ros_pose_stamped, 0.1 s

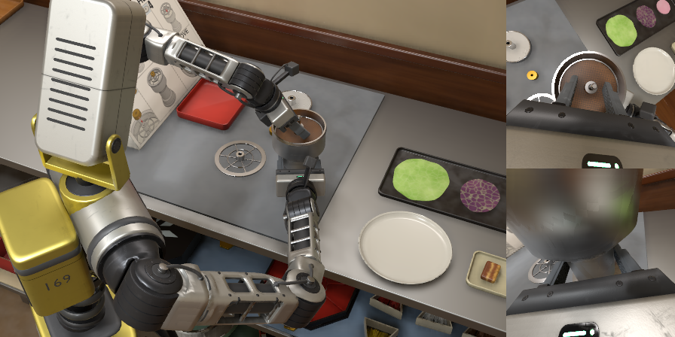R 552 159 82, 47 87 -17, 88 -47 0, 74. L 552 158 190, 58 -7 -81, -13 -99 0, 46. Base. Camera -73 -859 1250, 31 63 -71, 88 -47 -3
right_pose: {position: {x: 0.5519, y: 0.1586, z: 0.0824}, orientation: {x: -0.658, y: -0.392, z: -0.552, w: 0.330}}
right_gripper: {position: 0.0743}
left_pose: {position: {x: 0.5518, y: 0.1577, z: 0.1899}, orientation: {x: 0.950, y: -0.061, z: 0.304, w: 0.020}}
left_gripper: {position: 0.0465}
base: {forward: 0.0000, left: 0.0000, turn_left: 0.000}

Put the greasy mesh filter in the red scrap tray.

right_pose: {position: {x: 0.5523, y: 0.1587, z: 0.0826}, orientation: {x: -0.658, y: -0.392, z: -0.552, w: 0.330}}
right_gripper: {position: 0.0645}
left_pose: {position: {x: 0.5532, y: 0.1575, z: 0.1899}, orientation: {x: 0.951, y: -0.061, z: 0.304, w: 0.020}}
left_gripper: {position: 0.0065}
base: {forward: -0.0003, left: 0.0000, turn_left: 0.000}
